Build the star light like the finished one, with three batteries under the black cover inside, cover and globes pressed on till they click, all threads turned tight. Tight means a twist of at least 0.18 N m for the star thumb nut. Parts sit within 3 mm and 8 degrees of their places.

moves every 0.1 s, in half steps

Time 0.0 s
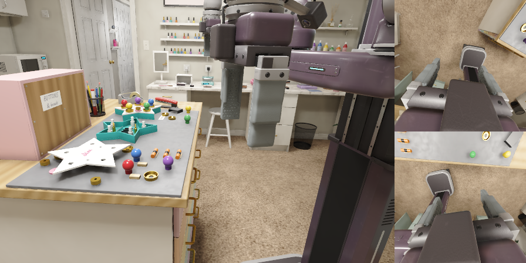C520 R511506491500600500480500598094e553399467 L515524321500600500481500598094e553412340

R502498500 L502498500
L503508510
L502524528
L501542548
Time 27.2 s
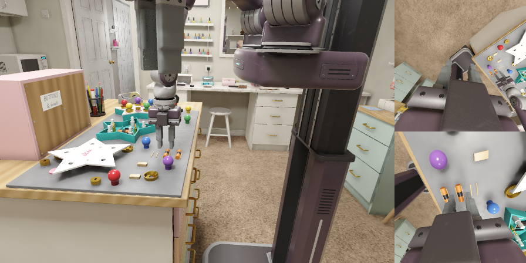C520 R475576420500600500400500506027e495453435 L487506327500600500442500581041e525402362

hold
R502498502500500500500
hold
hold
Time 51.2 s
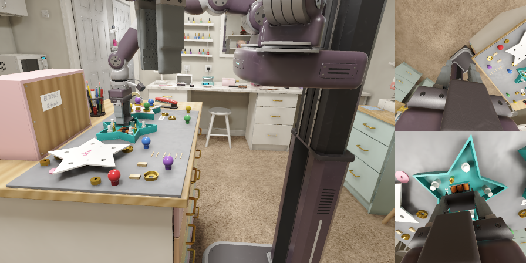C520 R425571469500600500510500600062e475465473 L487506327500600500442500581041e525403362

R502528502
R504526500
R502522500
R504520500
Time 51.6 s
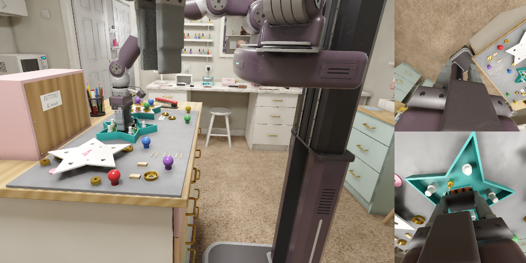C520 R425576469500600501510499600062e475471473 L487506327500600500442500581041e525403362

R502518502
R502518502
R502516502496500502500
hold
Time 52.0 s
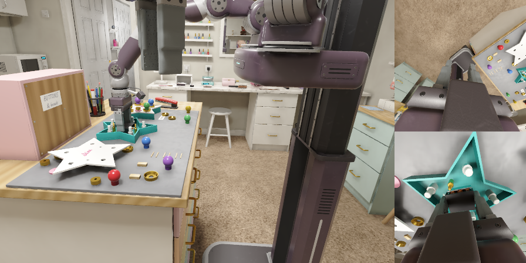C520 R425577469501600501510499600062e475473473 L488506327500600500442500581041e525403362

hold
R504480502
R504450502
R500438502
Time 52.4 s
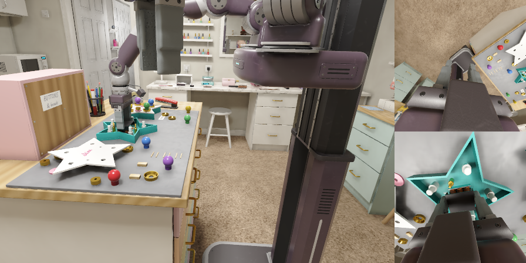C520 R425575469500600500510500600062e475467473 L487507327500600500442500581041e525403362

R502452500
R504472500
hold
R502498502
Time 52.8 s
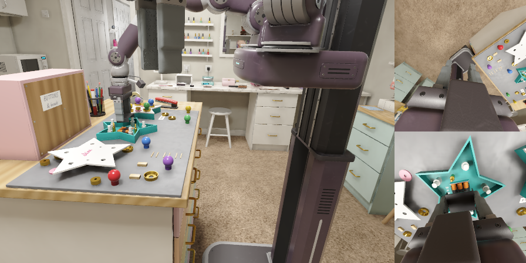C520 R425567469500600500510500600062e476462473 L488506327500600500442500581041e525403362

hold
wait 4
R502498502
hold
hold
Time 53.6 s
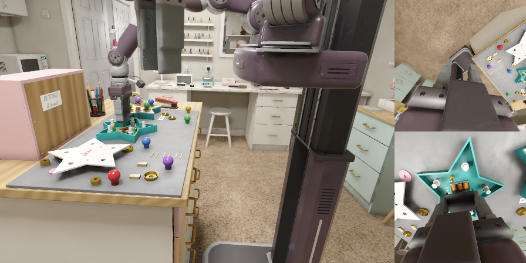C520 R425567469500600500510500600062e476462473 L487506327500600500442500581041e525403362

hold
R502518502
R502534500
R502538500
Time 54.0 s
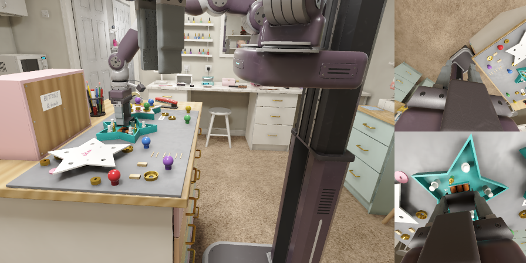C520 R425571469500600500510500600062e475465473 L487506327500600500442500581041e525403362

R500530502
R502526502
R504524502
R504520500
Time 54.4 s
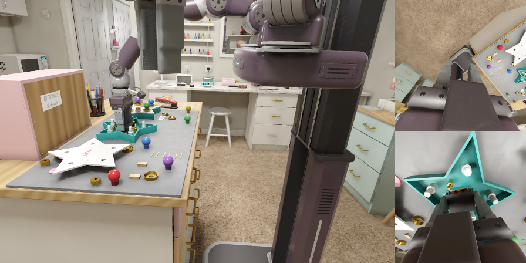C520 R425577469500600500510500600062e475471473 L487506327500600500442500581041e525403362

R502514500
hold
R502502502
hold
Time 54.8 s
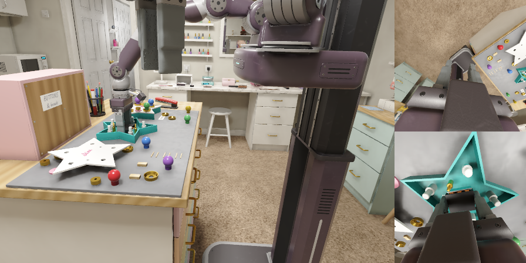C520 R425579469500600500509500600062e475473473 L488506327500600500442500581041e525403362

hold
R502512502
R502522502
R502524502
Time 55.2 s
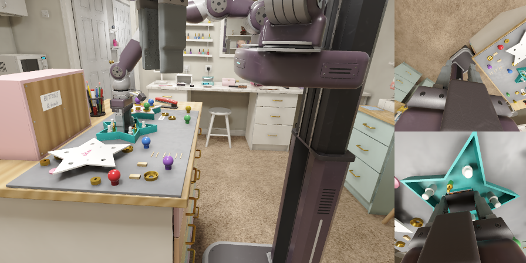C520 R425579469499600499509501600062e475474473 L488506327500600500442500581041e525403362

R504520500
R504510500
R504502500
R504500500
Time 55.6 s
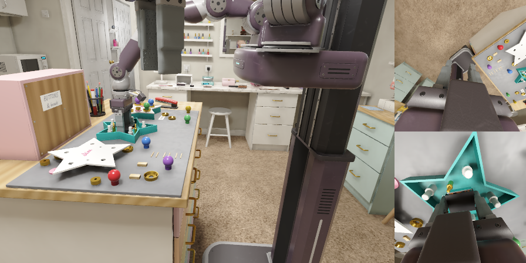C520 R425579469500600500509500600062e475473473 L487507327500600500442500581041e525403362

R504500500
hold
hold
R504500500500500500510
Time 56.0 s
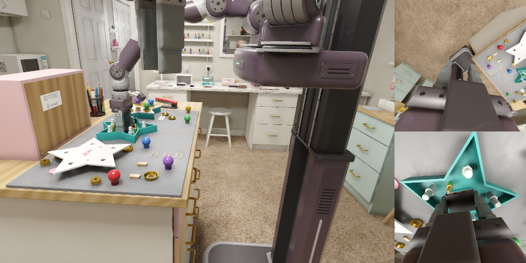C520 R425579469500600500510500600067e475473473 L487506327500600500442500581041e525403362

R504498500500500498509
hold
hold
hold
hold
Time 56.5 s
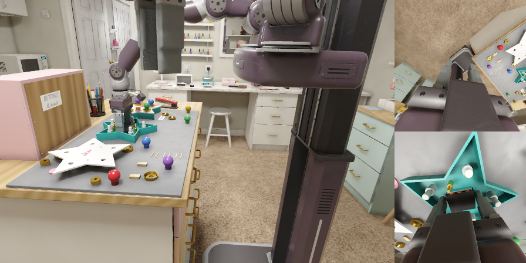C520 R425579469500600500510500600071e475473473 L487506327500600500442500581041e525403362

R502498504500500502483
hold
R502500502
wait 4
R502500502500500500500
hold
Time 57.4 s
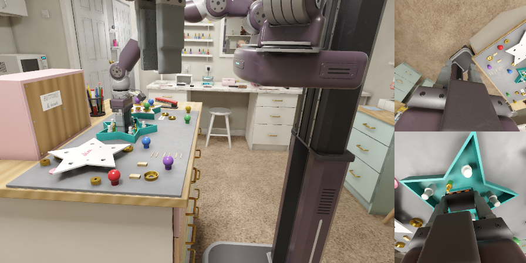C520 R425579469500600500510500600062e475473473 L487506327500600500442500581041e525403362

hold
R502512502
R502522502
R502524502
R502520504
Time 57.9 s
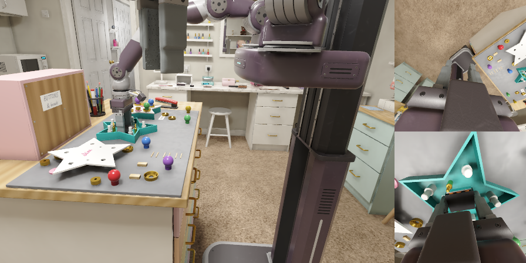C520 R425579469500600500510500600062e475475473 L488506327500600500442500581041e525403362

R502510504
R502502504
R502500502
hold
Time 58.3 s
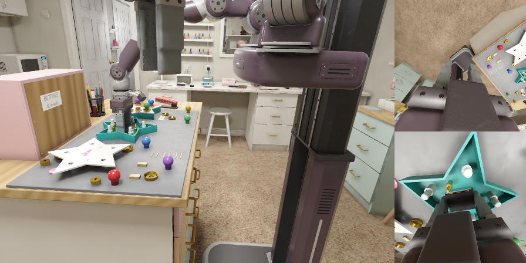C520 R425579469500600500510500600062e475473473 L487507327500600500442500581041e525403362

hold
hold
R502500502500500500510
R502500502500500500509
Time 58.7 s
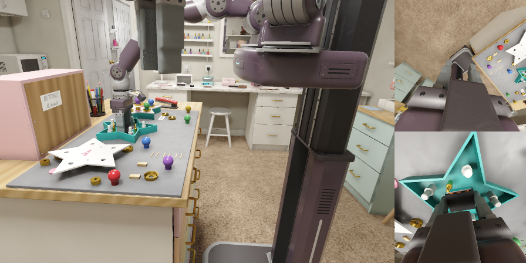C520 R425579469500600500510500600062e475473473 L487506327500600500442500581041e525403362

hold
R502498502
R502492502 L502500504500500500503
R502466502 L486514521
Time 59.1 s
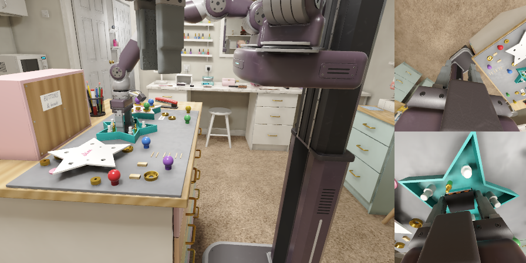C520 R425579469500600500510500600071e475473473 L487506327500600500442500581044e525403362

R502440500500498500500 L469532542500500500505
R504436496500492500500 L453546561
R508450495500482498500 L445554570500500502506
R508470495500472498500 L440558576
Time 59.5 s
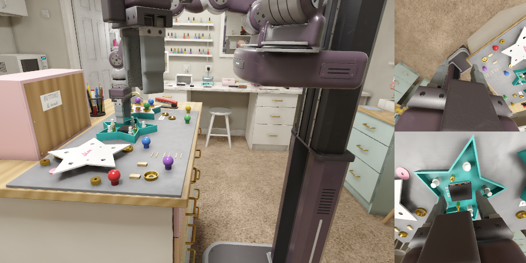C520 R426567469500600500503500600071e476462473 L478516338500600499442501581055e517406364

R506486496500464500500 L440560576502500502505
R504494498500462500500 L440560578
R504496500500462500500 L440560578500500502505
R504496500500462500500 L440558576
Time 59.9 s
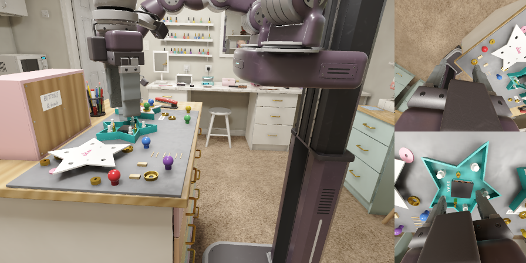C520 R427566468500600500476500597071e476460472 L465529354500600499442501581065e503415368

R504496498500462498500 L440558576502500502505
R504494498498462498500 L440560578
R504494498498462500497 L438560578502500502505
R504496498500462500500 L440558576
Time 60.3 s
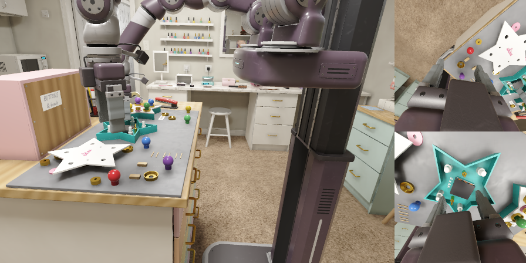C520 R427565468500600500449500586068e477459472 L451542369501600500441501581075e490426375

R504496498500462500500 L440558576500500502505
R506496498500462500500 L440560576
R506496498500464500500 L440558574502502502506
R506498498500462500500 L440560576
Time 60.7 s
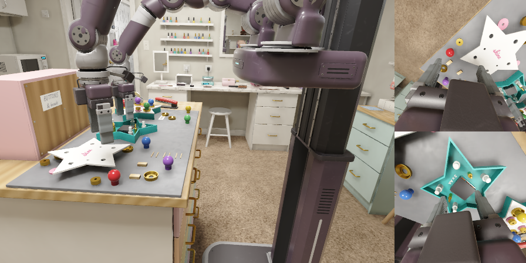C520 R427565467500600500427500569068e477458472 L438555385501600499442501581086e479441385

R504496498500462500500 L440558576502500502505
R504496498500462500500 L438560576
R504496496500462500500 L440558574502500504503
R506496496500462500500 L451548563
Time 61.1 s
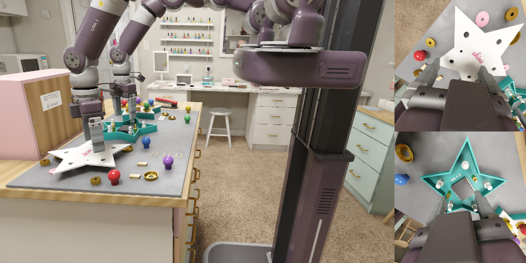C520 R428564466500600500411500545068e477458471 L425567400501600499442501581094e473459394

R506496496500462500500 L464536550
R506496496500464500500 L480520527
R506496496500468500500
R504496498500478500500 L500498500
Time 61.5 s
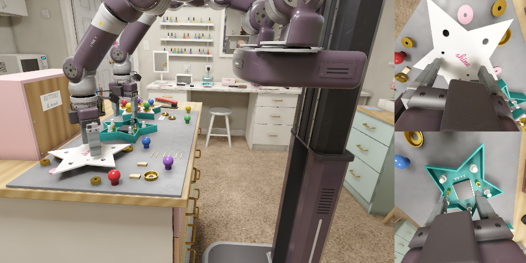C520 R429564466500600500402500520068e477457471 L420573407500600500442500581094e471469398

R502498498500488500500 L502496500500500500500
R502498500500490500500 L502498500
R502498500500492500500
R504498500500496500500
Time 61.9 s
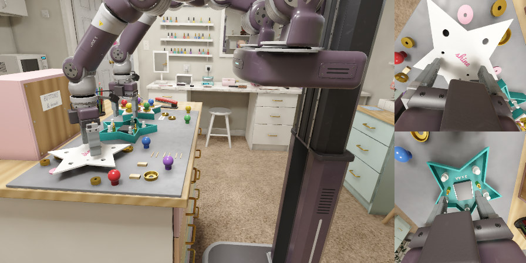C520 R429564466500600500401500511068e477457471 L420573407500600500442500581094e471469398

R504498498500498500500
hold
hold
hold
hold
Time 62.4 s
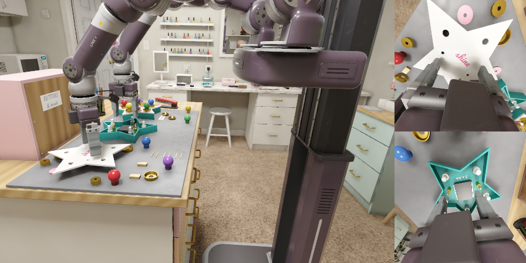C520 R429564466500600500401500511068e477457471 L420573407500600500442500581094e471469398

L496508496
R502498500 L493516491
L494516494
L500510498
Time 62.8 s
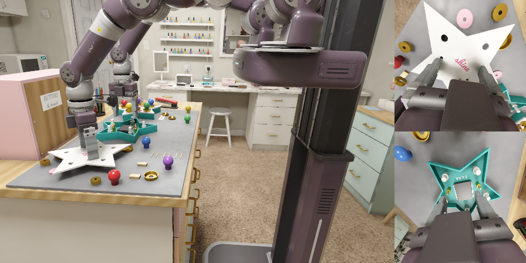C520 R429564466500600500401500511068e477457471 L418575406500600500442500581094e471473397

L504504500
L504502500500502500500
L504502500500514500500
L504502500500528500500
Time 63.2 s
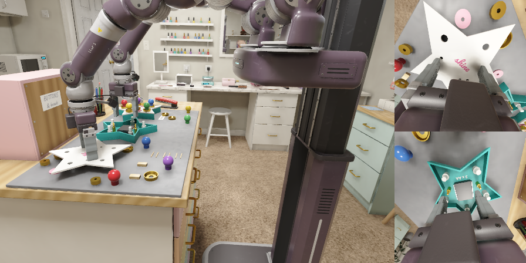C520 R429564466500600500401500511068e477457471 L418576406500600500445500583094e471473397

L504502500500544500500
L502502500500558500500
L502502500500564500500
L504502500500564500500
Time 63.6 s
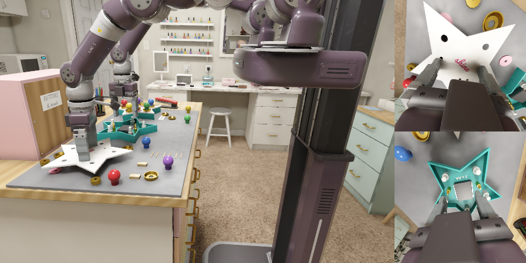C520 R429564466500600500401500511068e477457471 L418576406500600499480500598094e471473397

L504502500502566500500
L504502500502566500500
L504502500500566500500
L504502500500564500500
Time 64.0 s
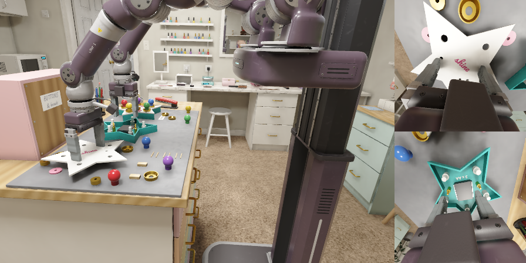C520 R429564466500600500401500511068e477457471 L418576406500600500533500594094e471473397

L504502500500564500500
L504502498500566500500
L504502498502566500500
L504502498502562500500
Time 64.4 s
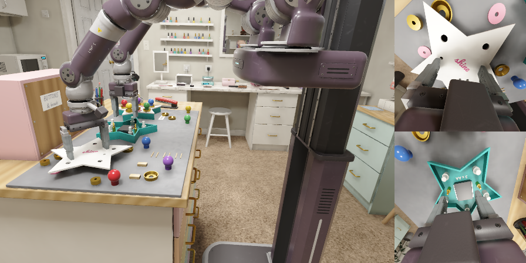C520 R429564466500600500401500511068e477457471 L418576406500600500573500569094e471473397

L504502500500550500500
L504502502500538500500
L504502502500522500500
L504502500
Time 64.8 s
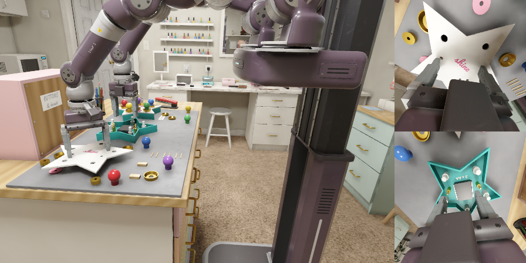C520 R429564466500600500401500511068e477457471 L418576406500600500586500551094e471473397

hold
hold
R496502472498500500500 L509484493
R490504443496500502500 L513468481502500500488
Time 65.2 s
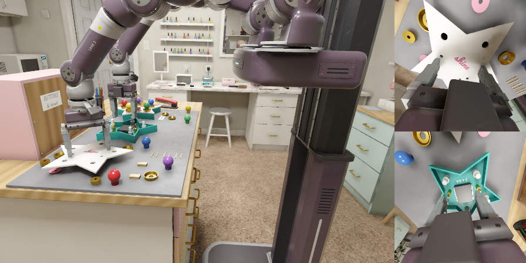C520 R428564462500600499401500511068e477457470 L419574405500600500587500550092e471472397

R484506419496500504500 L525470458
R481510404496500504500 L539484435500500500490
R481516398496500504500 L544494425
R481520402494500506500 L541496429500500500495
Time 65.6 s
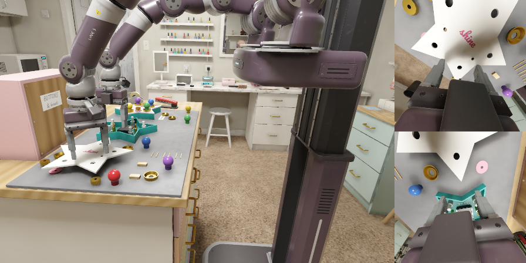C520 R424567444498600497401499511068e477465459 L426571394499600501587500550072e472462390

R484524419494500506500 L536498442
R490522441 L527498458
R496512470496500502500 L516498477
R499502492
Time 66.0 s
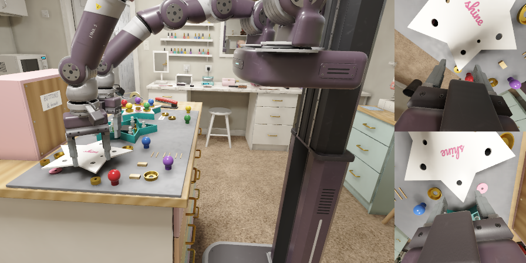C520 R422571431497600494401497511068e478474453 L431571384499600501587500550067e473458384

R500498500
hold
R504500500500500502496 L502502502498500500496
R500514498 L504518502
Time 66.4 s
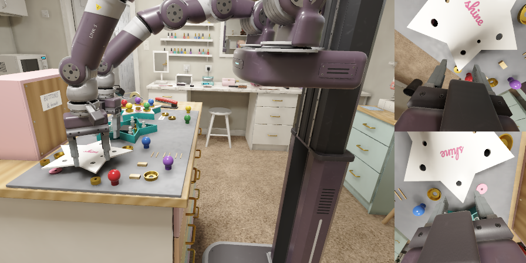C520 R422571431496600493401497511064e478474453 L431571384500600500587500550063e473458384

R498528498500498500496 L506532502500500500496
R498528498 L506532502
R500518500500500500496 L502520502500500500497
R502508500
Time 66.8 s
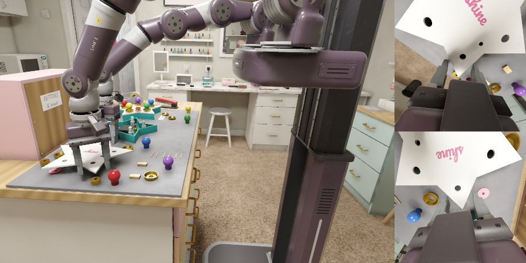C520 R421577430497600494401497510056e478482453 L431578384500600500587500550056e473463384

R504500502500500502500 L504500500
hold
R502498502500500500496 L502498500500500500496
hold
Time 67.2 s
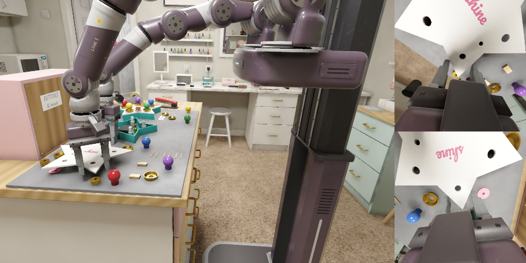C520 R421577430496600494401497510052e478482453 L432578384500600500587500550052e472464384

R502498500500500500496 L502498502500500500496
hold
R504496502500500502496 L502496502500500500496
R504498502
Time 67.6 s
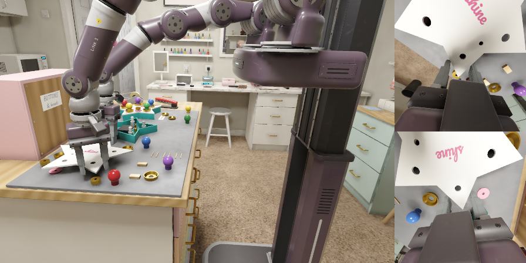C520 R421577430496600494401496510048e478482453 L432578384500600500587499550046e472464384

hold
L502498502500500502496
hold
hold
R504496496 L502498506
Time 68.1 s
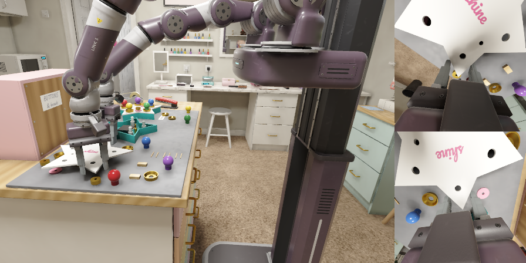C520 R421577430495600494401496510047e478482453 L432578384500600500587500550045e473464384

R504492494 L501494508
R506472494 L499472510
R506450500 L501450516
R510448525 L505448542502500500500
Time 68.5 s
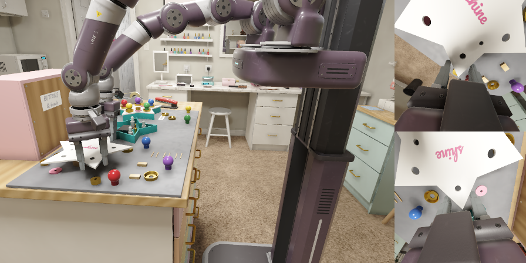C520 R421572431495600495401495510047e478476453 L432573385500600499587500550045e473459385

R516464555496500498500 L511464571
R518480580 L511480595
R519492592 L512490607
R521496594 L514494611
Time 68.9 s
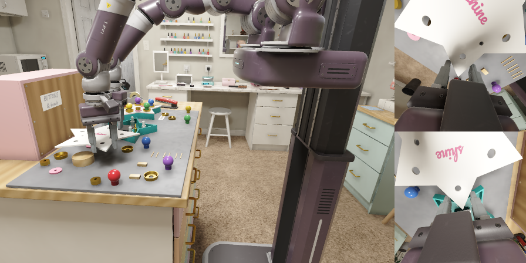C520 R423568447495600494401496510047e477465462 L434569401501600499586500550045e475455395

R521496594 L514496611
R521496594 L516496611
R521498592 L514496609
R521498594 L514496611
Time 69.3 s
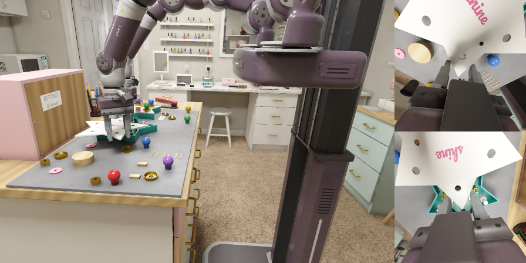C520 R426568468495600494401496510047e477460474 L438569422501600498586500551045e478456409

R521498592 L514494611
R521498592 L514494609
R522500586 L514496605
R518510561 L510506581
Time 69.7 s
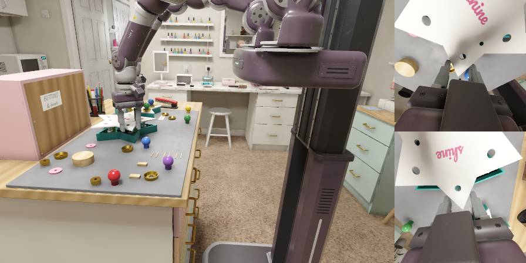C520 R429567487495600494401496510047e478458487 L440569440501600498586500551045e482460421

R514518531 L504514550
R508514507 L500510526
hold
hold
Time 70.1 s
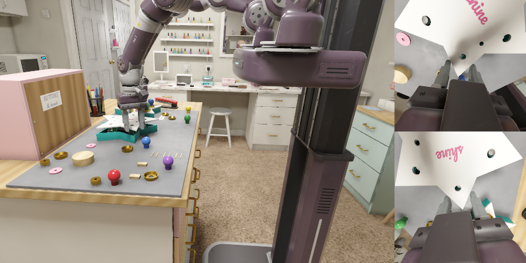C520 R430570495495600495401496510047e478460491 L442572448501600498586500551045e483464424

hold
R503498488 L491492507504504502500
R499498486496502500500 L486492503
R499498484
